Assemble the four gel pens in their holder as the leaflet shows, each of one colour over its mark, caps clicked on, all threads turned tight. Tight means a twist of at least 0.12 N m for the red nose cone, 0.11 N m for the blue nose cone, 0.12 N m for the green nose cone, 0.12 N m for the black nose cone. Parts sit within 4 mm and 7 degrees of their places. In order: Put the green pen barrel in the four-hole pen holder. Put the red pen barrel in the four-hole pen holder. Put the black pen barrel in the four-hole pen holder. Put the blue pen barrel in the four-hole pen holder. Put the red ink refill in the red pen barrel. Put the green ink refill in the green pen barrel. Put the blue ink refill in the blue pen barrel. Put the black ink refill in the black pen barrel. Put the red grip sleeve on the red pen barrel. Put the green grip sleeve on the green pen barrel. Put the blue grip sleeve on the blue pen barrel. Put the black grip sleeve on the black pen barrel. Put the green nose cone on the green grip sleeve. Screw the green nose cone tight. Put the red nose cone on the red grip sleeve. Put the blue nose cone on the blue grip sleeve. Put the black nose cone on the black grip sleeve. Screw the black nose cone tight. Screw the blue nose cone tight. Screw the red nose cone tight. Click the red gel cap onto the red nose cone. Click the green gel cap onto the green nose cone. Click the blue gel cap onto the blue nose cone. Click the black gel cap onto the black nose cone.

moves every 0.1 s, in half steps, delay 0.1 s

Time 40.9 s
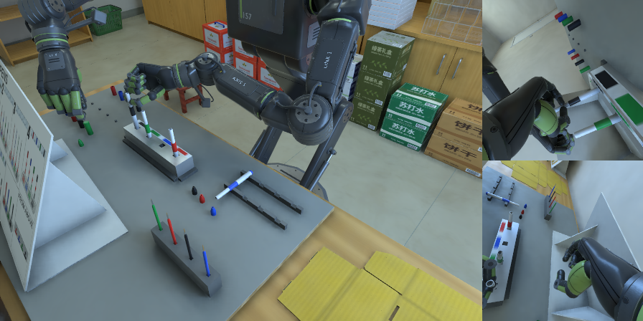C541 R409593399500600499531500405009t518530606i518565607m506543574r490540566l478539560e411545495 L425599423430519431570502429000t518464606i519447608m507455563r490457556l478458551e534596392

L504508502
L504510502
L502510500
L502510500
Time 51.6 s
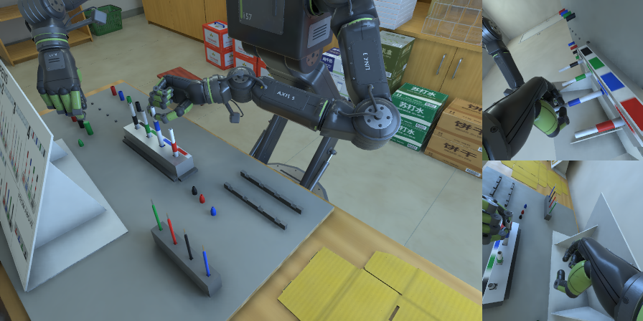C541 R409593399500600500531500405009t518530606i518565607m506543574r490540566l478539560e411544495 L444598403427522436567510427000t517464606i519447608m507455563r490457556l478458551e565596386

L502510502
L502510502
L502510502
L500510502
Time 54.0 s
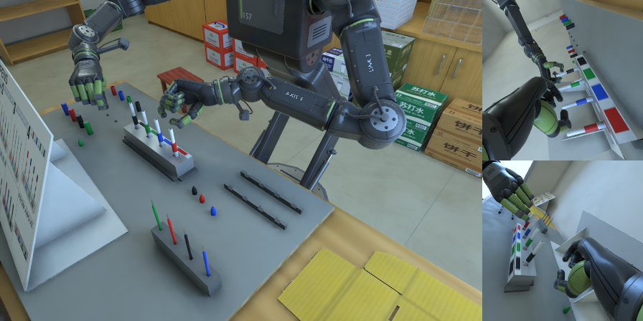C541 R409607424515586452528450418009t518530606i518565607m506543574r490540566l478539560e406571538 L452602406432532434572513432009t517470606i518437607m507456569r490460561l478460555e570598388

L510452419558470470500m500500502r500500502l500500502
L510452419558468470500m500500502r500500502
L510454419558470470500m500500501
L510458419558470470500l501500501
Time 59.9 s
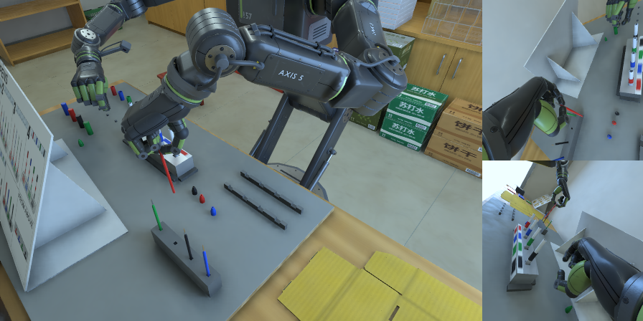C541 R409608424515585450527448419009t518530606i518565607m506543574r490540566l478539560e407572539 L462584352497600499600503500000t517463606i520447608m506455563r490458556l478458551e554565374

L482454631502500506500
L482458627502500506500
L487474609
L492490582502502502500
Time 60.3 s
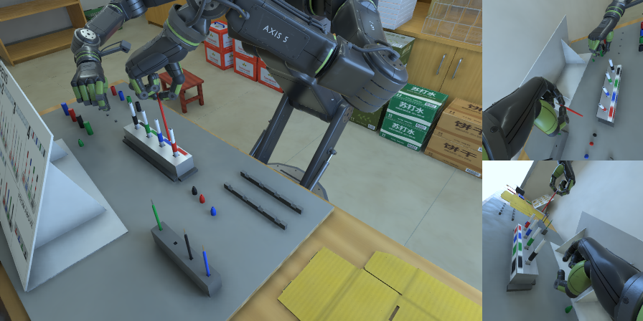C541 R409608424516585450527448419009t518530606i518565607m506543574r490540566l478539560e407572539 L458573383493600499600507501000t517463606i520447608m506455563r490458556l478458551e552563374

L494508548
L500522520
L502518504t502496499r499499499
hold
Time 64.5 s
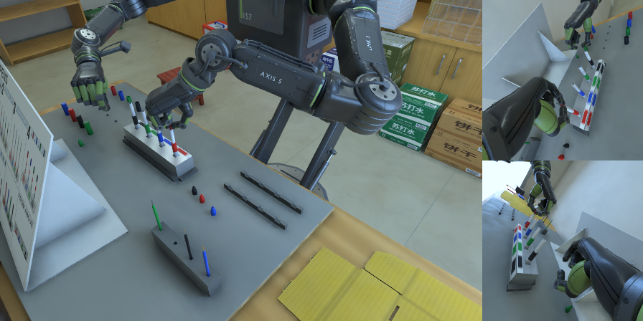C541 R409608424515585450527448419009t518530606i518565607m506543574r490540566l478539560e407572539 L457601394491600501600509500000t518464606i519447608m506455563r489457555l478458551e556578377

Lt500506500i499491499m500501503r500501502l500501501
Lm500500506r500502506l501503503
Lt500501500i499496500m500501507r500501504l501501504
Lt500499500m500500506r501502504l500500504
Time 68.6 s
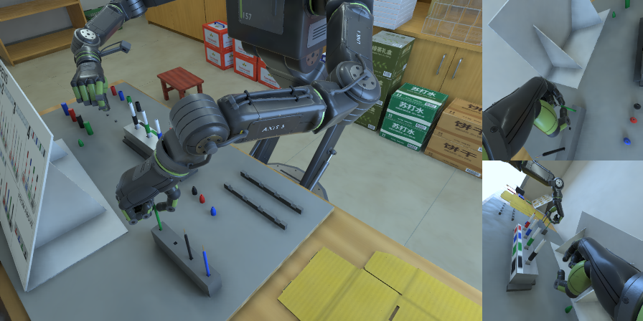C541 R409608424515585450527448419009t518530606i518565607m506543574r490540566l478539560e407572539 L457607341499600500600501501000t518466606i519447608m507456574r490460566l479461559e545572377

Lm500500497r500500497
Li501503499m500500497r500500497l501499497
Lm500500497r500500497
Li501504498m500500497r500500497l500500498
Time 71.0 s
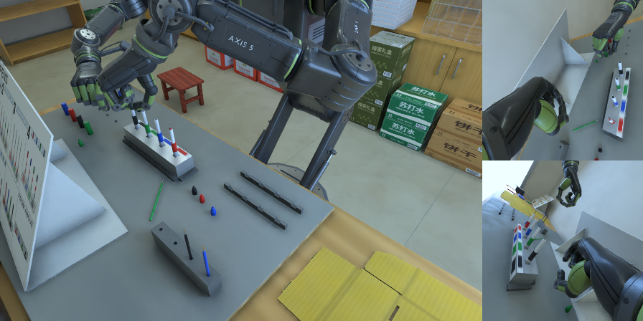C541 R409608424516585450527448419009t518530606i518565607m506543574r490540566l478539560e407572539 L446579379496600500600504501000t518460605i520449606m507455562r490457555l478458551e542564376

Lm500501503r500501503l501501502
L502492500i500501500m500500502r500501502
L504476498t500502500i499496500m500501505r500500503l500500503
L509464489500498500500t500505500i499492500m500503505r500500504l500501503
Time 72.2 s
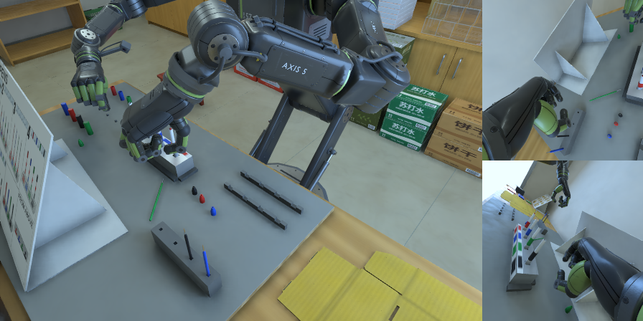C541 R409608424515585450527448419009t518530606i518565607m506543574r490540566l478539560e407572539 L465582346498600500599502514007t517469606i518437608m506457574r490460566l479461560e554564374

L562532395498488498500
L560532398498488498500
L551536416500488500500
L539536439500492500500
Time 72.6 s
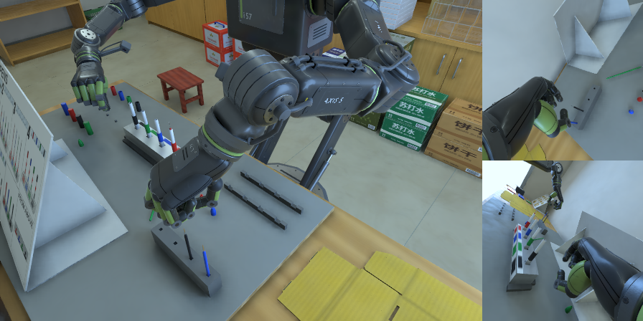C541 R409608424515585450527448419009t518530606i518565607m506543574r490540566l478539560e407572539 L478590323499600500597501524007t517469606i518437608m506457574r490460566l479461560e557563374

L521534468498496498500
L507526491
L502514502
hold
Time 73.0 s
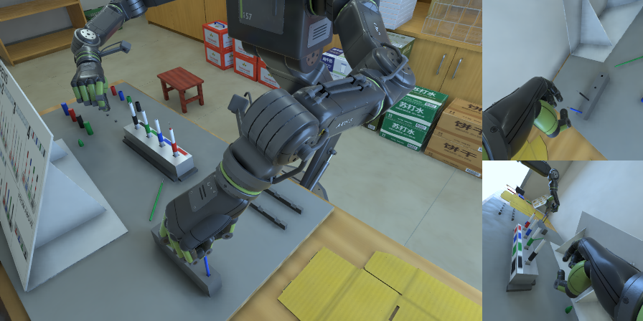C541 R409608424515585450527448419009t518530606i518565607m506543574r490540566l478539560e407572539 L481597317500600500596500526007t517469606i518437608m506457574r490460566l479461560e556565374

hold
L500498502
hold
L500506502
L500518504500500502500
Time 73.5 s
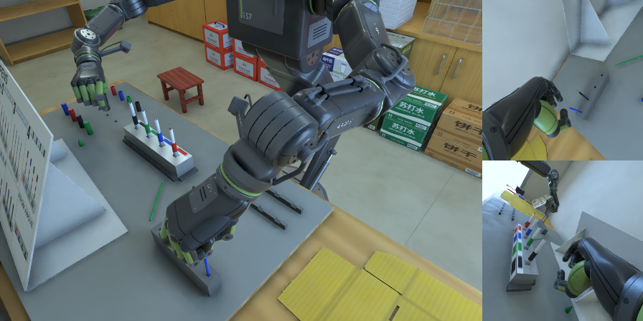C541 R409608424515585450527448419009t518530606i518565607m506543574r490540566l478539560e407572539 L481598317500600500596500526007t517469606i518437608m506457574r490460566l479461560e557565374

L500530504
L500534504
L500530502
L502522502t500498500i500502500
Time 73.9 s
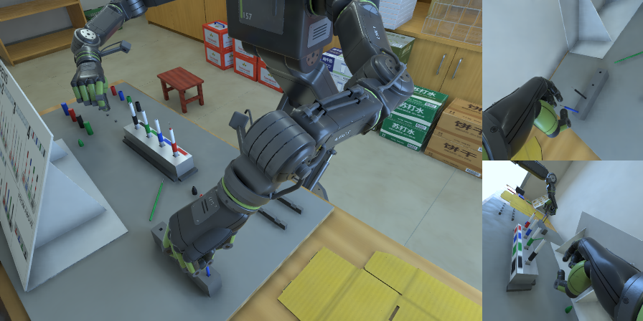C541 R409608424515585450527448419009t518530606i518565607m506543574r490540566l478539560e407572539 L481604317499600500596501526007t517469606i518437608m506457574r490460566l479461560e557568374

L502512502t500495500i500505500
hold
Li500505500
Li500505500
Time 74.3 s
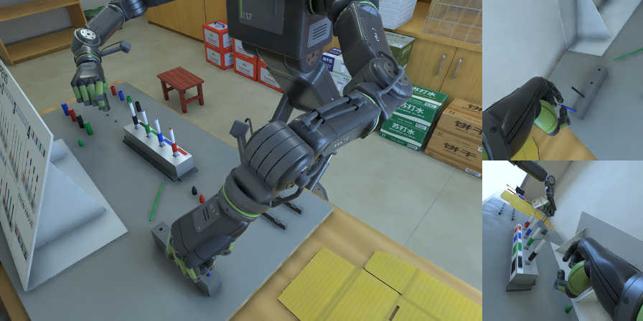C541 R409608424515585450527448419009t518530606i518565607m506543574r490540566l478539560e407572539 L481607317499600500596501526002t517465606i518440608m506457574r490460566l479461560e557570375

Lt500499500i500505500
Lt500504500i501505500
Lt500502500i500501499
Lt501498499i501502498m500500499r500500499l500500499
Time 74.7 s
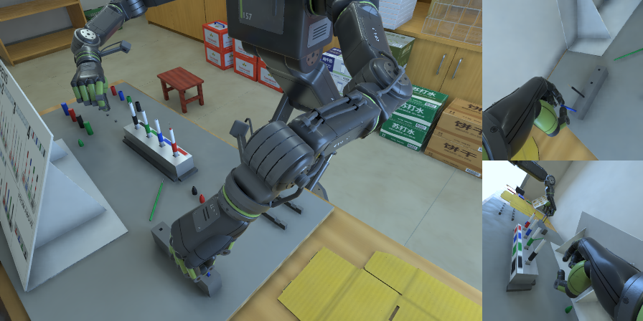C541 R409608424515585450527448419009t518530606i518565607m506543574r490540566l478539560e407572539 L481607317499600500596501526000t517466606i519446608m506457574r490460566l479461560e557570375

Lt501494498i501504497m500500497r500500497l501500497
hold
Li500503499m500500497r500500497l501499497
Li500503499m500500497r500500497l501500497
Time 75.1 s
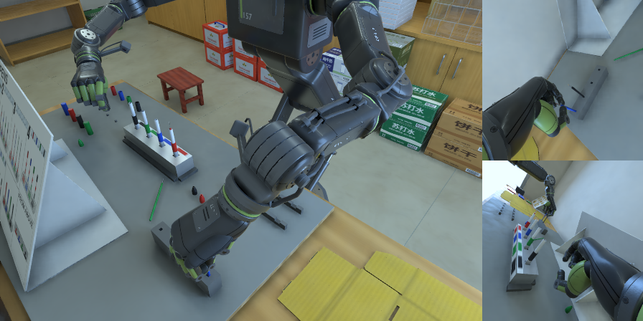C541 R409608424515585450527448419009t518530606i518565607m506543574r490540566l478539560e407572539 L481607317499600500596501526000t518464606i520447607m506457571r490460564l479461557e557570375

Lm500500497r500500497l501500498
Li501504498m500500497r500500497l500500498
hold
Lt500496498m500500497r500499497l500500498
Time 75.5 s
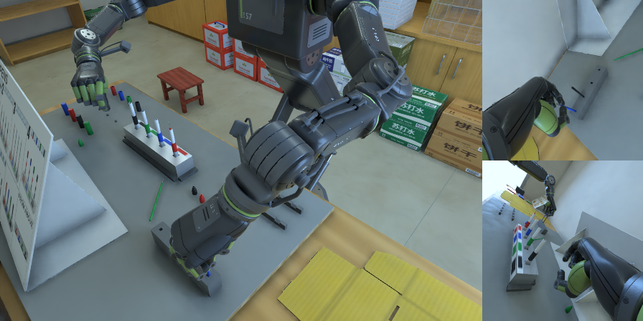C541 R409608424515585450527448419009t518530606i518565607m506543574r490540566l478539560e407572539 L481607317499600500596501526000t518463606i519447607m506457568r490460560l479461554e557570375

hold
Lm500500497r500499498l500499498
hold
Lm500499498r500499499
hold
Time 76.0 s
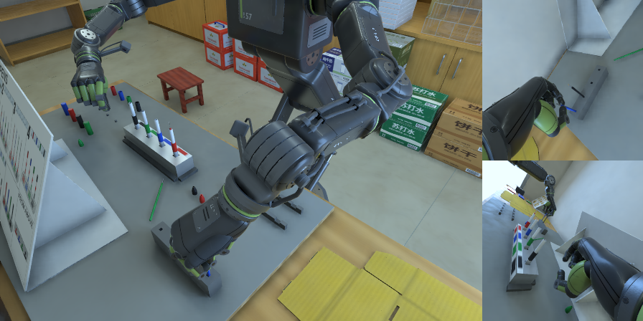C541 R409608424515585450527448419009t518530606i518565607m506543574r490540566l478539560e407572539 L481607317499600500596501526000t518463606i520447607m506456564r490459557l478460552e557570375

L502480502m500499499r499499499l500499499
L500456502
L500432504
L497420512
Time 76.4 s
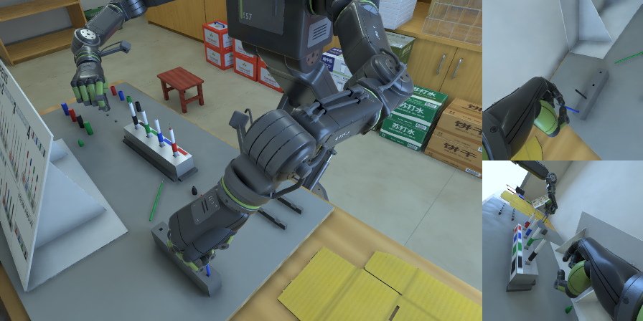C541 R409608424515585450527448419009t518530606i518565607m506543574r490540566l478539560e407572539 L481603317499600500596501526000t518463606i520447607m506455563r490458556l478459551e557568374

L487426537e508474497
L472444570500500502500e520488498
L462460601e524502500
L455466619500500502500e516506501
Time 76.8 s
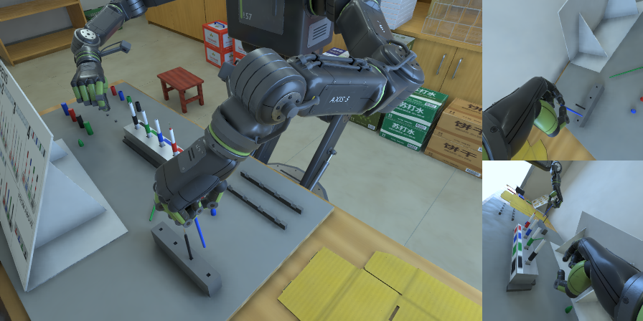C541 R409608424515585450527448419009t518530606i518565607m506543574r490540566l478539560e407572539 L477588327498600499596502527000t517463605i520447607m506455563r490458556l478459551e559563373

L452468625500500504500e504504500
L450468626
L450470626500500502500
L450468626500500504500
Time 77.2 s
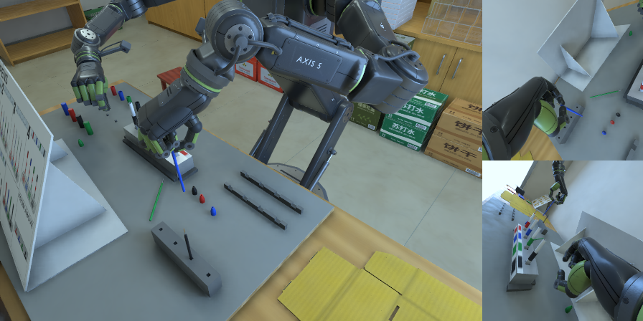C541 R409608424515585450527448419009t518530606i518565607m506543574r490540566l478539560e407572539 L466581354496600498596504527000t517463605i520447607m506455563r490458556l478459551e561564374

L452468627
L452468627502500504500
L452468627
L452468627500502504500
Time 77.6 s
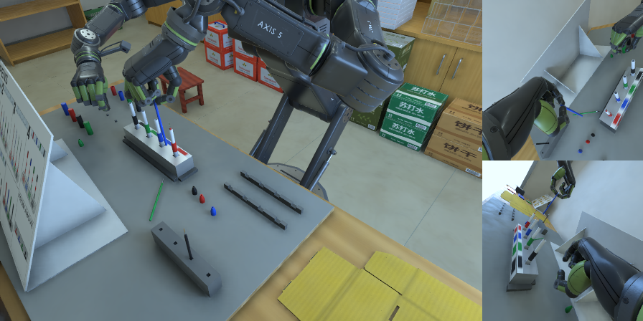C541 R409608424515585450527448419009t518530606i518565607m506543574r490540566l478539560e407572539 L456575381494600498596507527000t517463605i520447607m506455563r490458556l478459551e551563374

L457476611e429482514
L467492590500500502500e441484515
L482510557
L492524525
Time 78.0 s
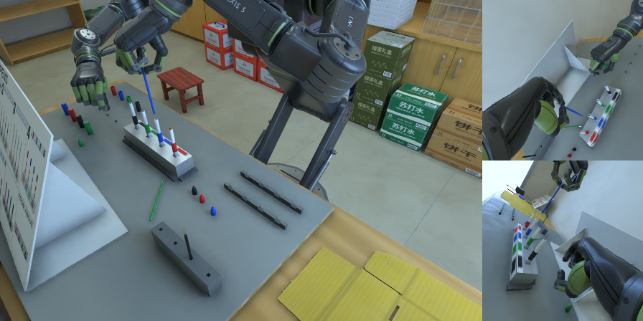C541 R409608424516585450527448419009t518530606i518565607m506543574r490540566l478539560e407572539 L447572403492600497596508526000t517463605i520447607m506455563r490458556l478459551e537560377

L500522506
L504508500
hold
hold
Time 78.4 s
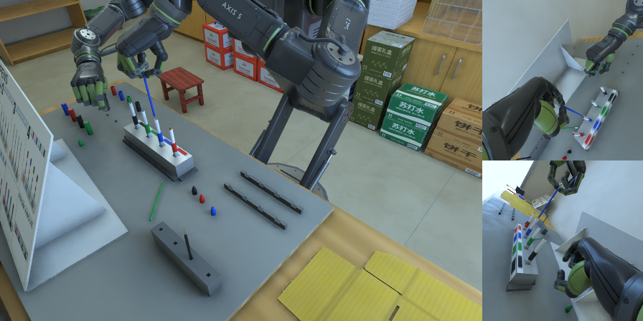C541 R409608424516585450527448419009t518530606i518565607m506543574r490540566l478539560e407572539 L446576404492600498596508526000t517463605i520447607m506455563r490458556l478459551e535562378

L502498500
L504502498500500502500
L506506498
L506506498502500502500
L504506500
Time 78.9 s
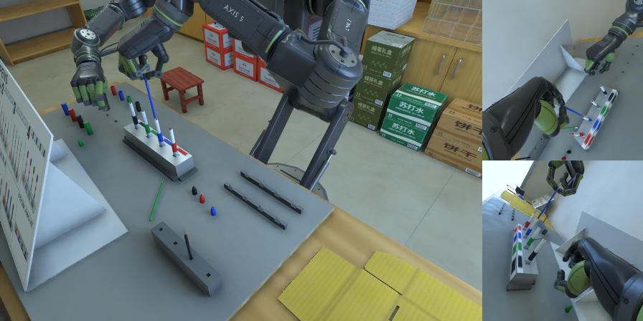C541 R409608424516585450527448419009t518530606i518565607m506543574r490540566l478539560e407572539 L446577404491600498596509526000t517463605i520447607m506455563r490458556l478459551e536563377

L502506500
L502506500
L504504500
L504504500t501496499r500499499
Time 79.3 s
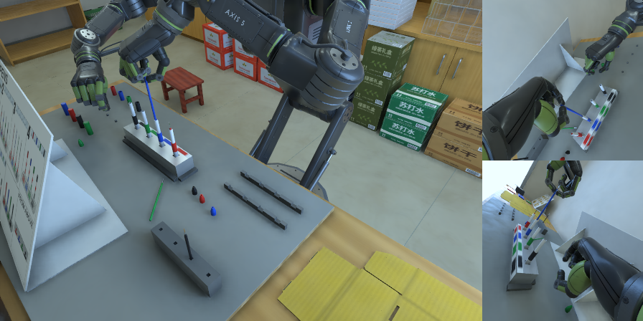C541 R409608424516585450527448419009t518530606i518565607m506543574r490540566l478539560e407572539 L446578404491600498596509526000t517463605i520447607m506455563r490458556l478459551e537564377

L502506500
L502508500
hold
L504500500
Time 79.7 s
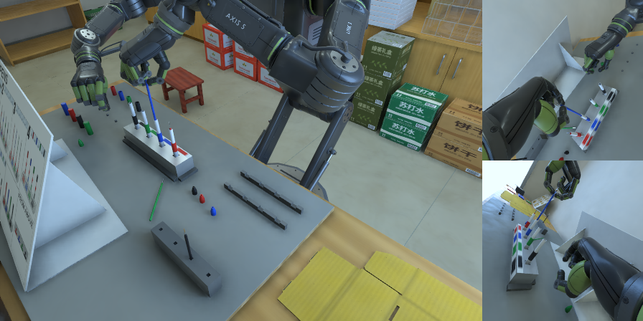C541 R409608424516585450527448419009t518530606i518565607m506543574r490540566l478539560e407572539 L446580404491600498596509526000t518463606i520447607m506455563r490457556l478459551e537565377

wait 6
L504498500
hold
hold
L502516500
L502536500
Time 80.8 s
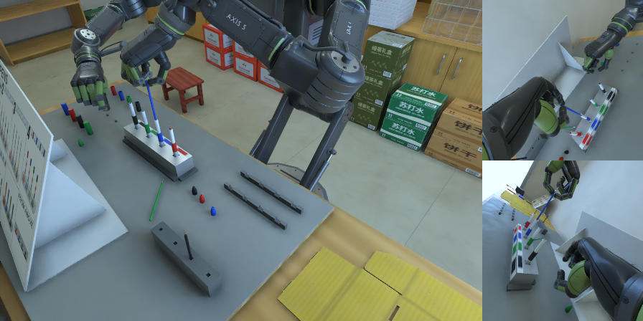C541 R409608424516585450527448419009t518530606i518565607m506543574r490540566l478539560e407572539 L447580404491600498596510526000t518463606i520447607m506455563r490457556l478459551e537565377

L504550500
L504556500
L502558500
L502556502
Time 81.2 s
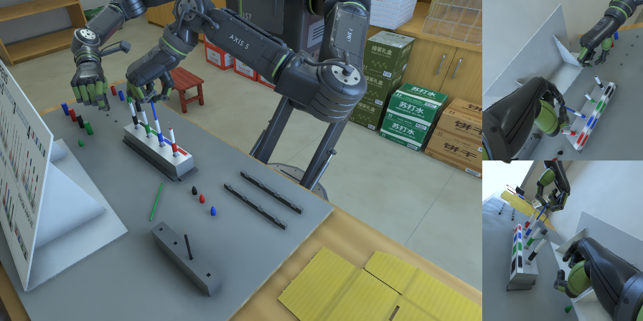C541 R409608424516585450527448419009t518530606i518565607m506543574r490540566l478539560e407572539 L447592404491600498596509526000t518463606i520447607m506455563r490457556l478459551e540571378

L502546502
L502532500
L504516500
L504504500
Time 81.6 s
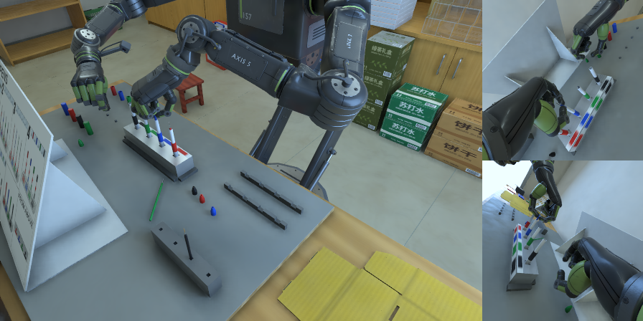C541 R409608424516585450527448419009t518530606i518565607m506543574r490540566l478539560e407572539 L446601404491600499596509526000t518463606i520447607m506455563r490457556l478459551e542577379

hold
hold
Lt501498499i500502499
Lt500499500i500501500
Lt500502500i500498500
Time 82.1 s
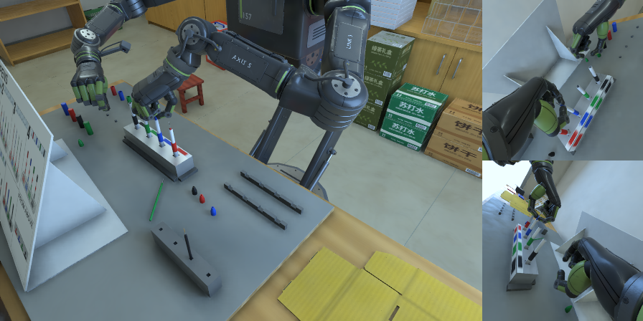C541 R409608424516585450527448419009t518530606i518565607m506543574r490540566l478539560e407572539 L447601404491600498596509526000t518463606i519447607m506455563r490457556l478459551e542577379

Lt500504500i500496500
Lt500506501i499492499m500501503r500501502l500501501
Lt500504500i499493500m500501507r501503503l501502505
Lt500501500m500502507r500502506l500501504
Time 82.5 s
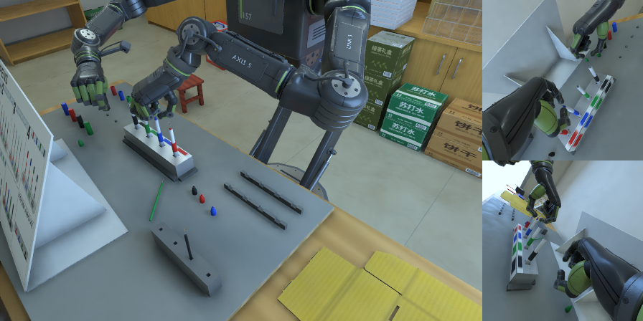C541 R409608424516585450527448419009t518530606i518565607m506543574r490540566l478539560e407572539 L447601404491600498596509526004t518468607i519441607m506456564r490458557l478459551e542577379

Lm500500506r500501504
Lm500500505l501501504
Lr500500502l501501504
L502486500r500500502l501501504
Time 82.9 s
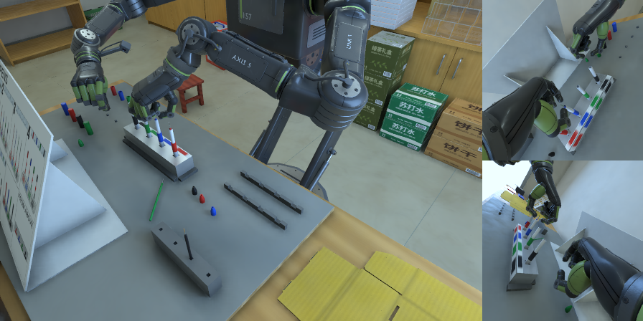C541 R409608424516585450527448419009t518530606i518565607m506543574r490540566l478539560e407572539 L447601404491600498596509526005t518468606i518438607m506457573r490460562l479461557e542577379

L502462500r500500502
L503446490500502498500t500501500i499499500r500500502l500500501
L504442476500506498500r500500502
L506466450498512496500r500500502
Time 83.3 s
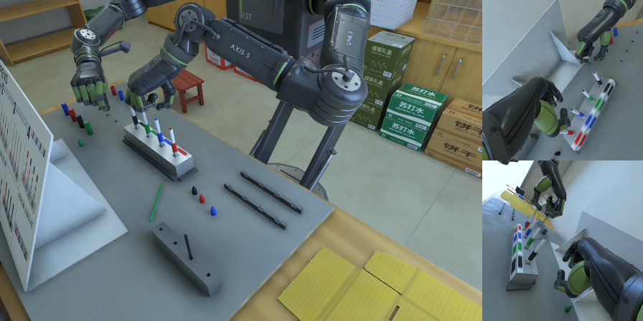C541 R409608424516585450527448419009t518530606i518565607m506543574r490540566l478539560e407572539 L447593402491600499596509525006t518468606i518438607m506457574r490460564l479461559e541574378

L508508424498520494500
L509556416501526492500m500500501
L508596426501530492500e530524500
L506610446500528494500
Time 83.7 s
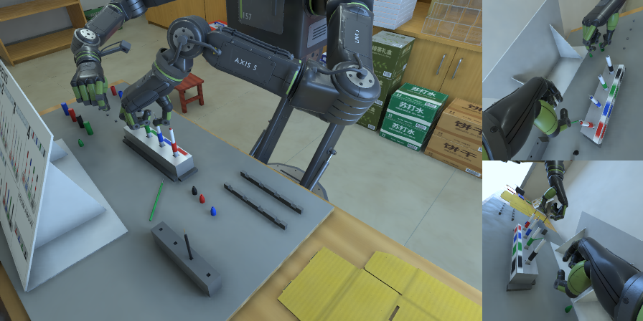C541 R409608424515585450527448419009t518530606i518565607m506543574r490540566l478539560e407572539 L448599387497600499599504510007t518469606i518437608m506457574r490460566l479461560e545572377

L507604458500522496500
L506584474498516498500
L503560488498508498500
L502534496
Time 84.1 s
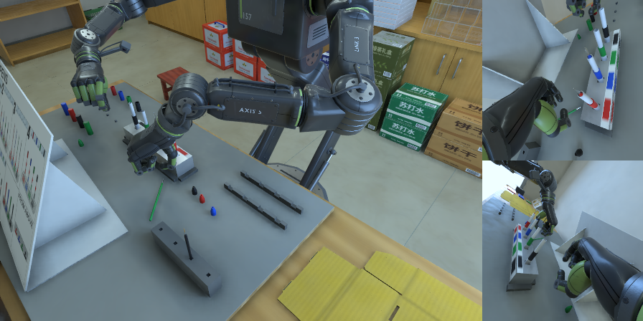C541 R409608424515585450527448419009t518530606i518565607m506543574r490540566l478539560e407572539 L449619379500600500600500495007t518469606i518437608m506457574r490460566l479461560e548579378

hold
L502500500
hold
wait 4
L502498502
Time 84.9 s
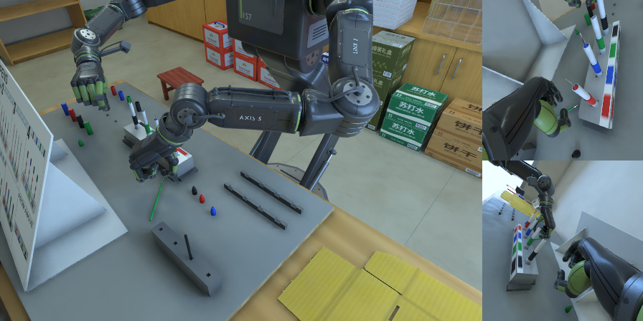C541 R409608424515585450527448419009t518530606i518565607m506543574r490540566l478539560e407572539 L448622379500600499600500495007t518469606i518437608m506457574r490460566l479461560e548581379

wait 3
L502516502500500502500
L502534502
L502538502
L502530500
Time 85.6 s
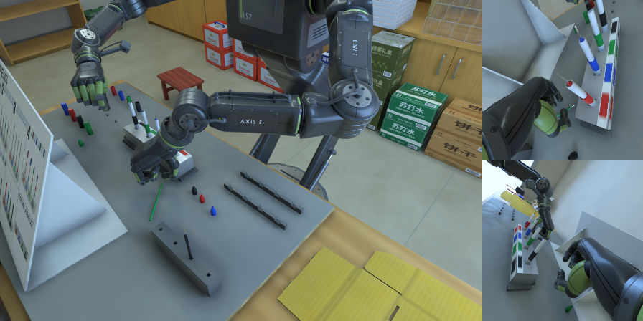C541 R409608424516585450527448419009t518530606i518565607m506543574r490540566l478539560e407572539 L448626379500600499600500495007t518469606i518437608m506457574r490460566l479461560e549583380

L502516500
hold
L502498502
hold
L502498500
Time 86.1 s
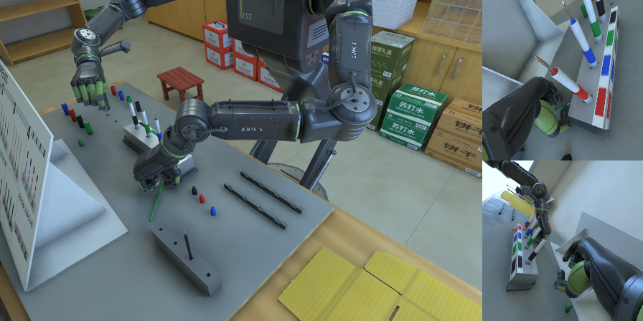C541 R409608424516585450527448419009t518530606i518565607m506543574r490540566l478539560e407572539 L448631379500600499600500495007t518469606i518437608m506457574r490460566l479461560e549585381

L502498500
L502500500
hold
L502502500
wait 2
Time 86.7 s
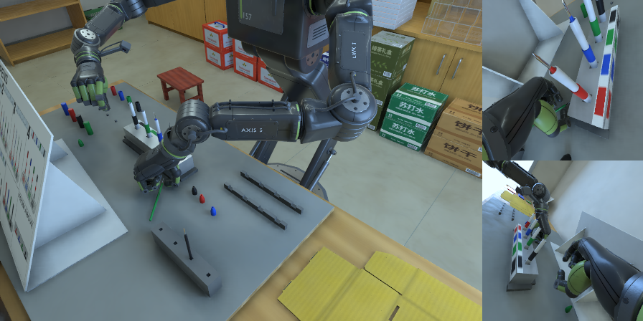C541 R409608424515585450527448419009t518530606i518565607m506543574r490540566l478539560e407572539 L448631379500600499600500495007t518469606i518437607m506457574r490460566l479461560e549585381

L502500502
Li500500501
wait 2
Lt500495500i500504500
Li500505500
hold
Li501504500
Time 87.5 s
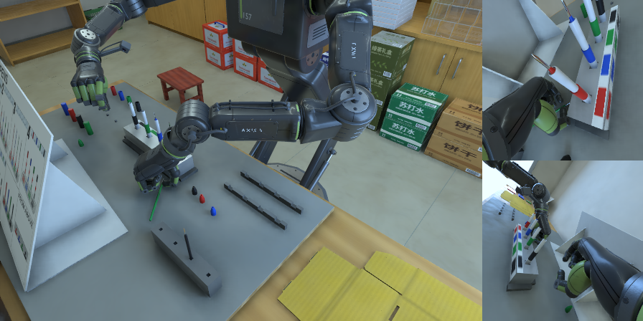C541 R409608424516585450527448419009t518530606i518565607m506543574r490540566l478539560e407572539 L448631379499600499600501495002t518465606i518440607m506457574r490460566l479461560e549585381

Lt500499500i501504500
Lt500504500i500504500
Li500504501
Li500504501
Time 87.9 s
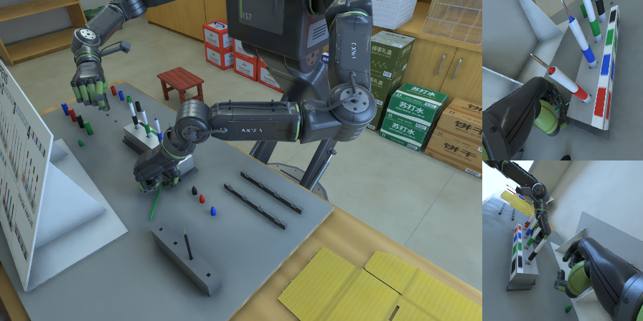C541 R409608424516585450527448419009t518530606i518565607m506543574r490540566l478539560e407572539 L448631379499600499600501495000t518465606i519445607m506457574r490460566l479461560e549585381

Lt500499500i500499500
Lt500496499i500501499m500500498r500500499l500499499
Lt500495498i500502498m500500497r500500497l501500497
Lm500500497l501500497
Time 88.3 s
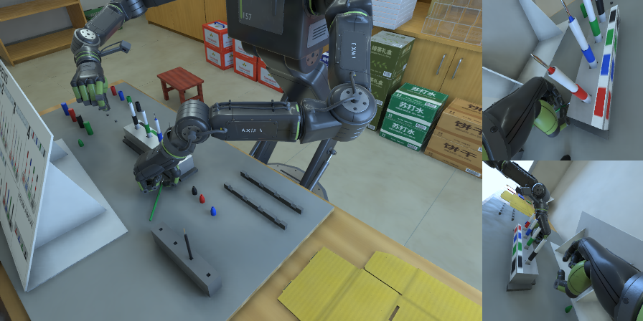C541 R409608424516585450527448419009t518530606i518565607m506543574r490540566l478539560e407572539 L448631379499600499600501495000t518465606i519447607m506457573r490460565l478461559e549585381

Lt500497499i500502499m500500497r500500497l501499497
Lm500500497r500500497l501500497
Lm500500497r500500497l500500498
Lm500500497r500500497l500500498
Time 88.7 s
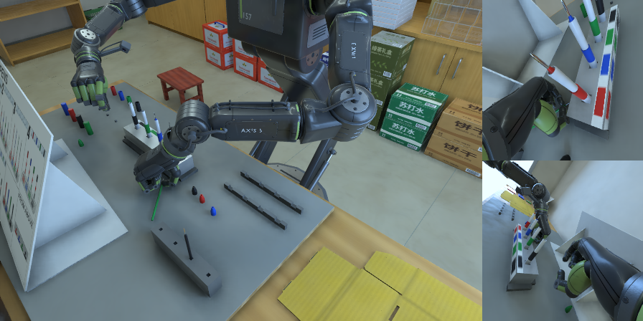C541 R409608424516585450527448419009t518530606i518565607m506543574r490540566l478539560e407572539 L448631379500600499600500495000t518463605i519447606m507457569r490460561l479461555e549585381

L502500500i500503499m500500497l500499498
L502496500m500500497r500499498
L502494500
L502490500
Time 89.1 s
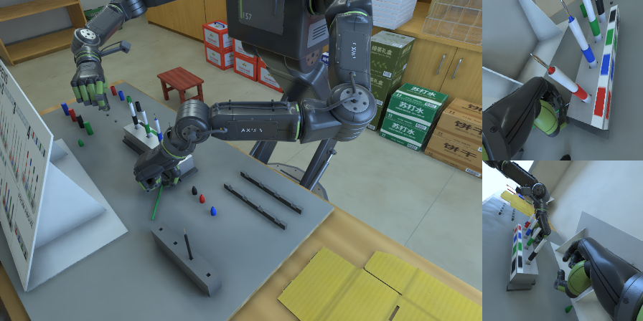C541 R409608424516585450527448419009t518530606i518565607m506543574r490540566l478539560e407572539 L448631379500600499600500495000t518464606i519448607m507457566r490459558l479460553e549585381

L502484500t500497499m500499499r499499499l500499499
L502482500
L502482500
L502482500
